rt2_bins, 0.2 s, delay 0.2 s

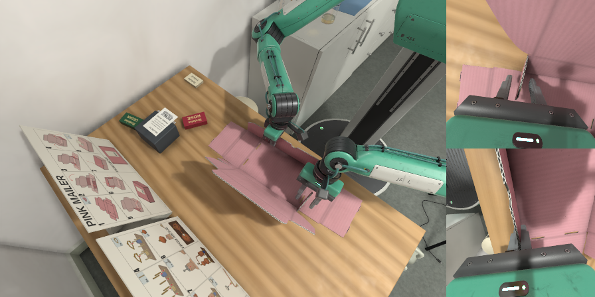R 526 -241 27, 1 -1 -100, 100 8 1, 3. L 647 -32 52, 35 3 -94, 7 -100 0, 38. Base. Camera 952 -47 770, -33 -37 -87, -68 73 -6

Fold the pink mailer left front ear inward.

0 128 128 128 128 128 128 255 128 128 128 129 128 128 255 128 128 128
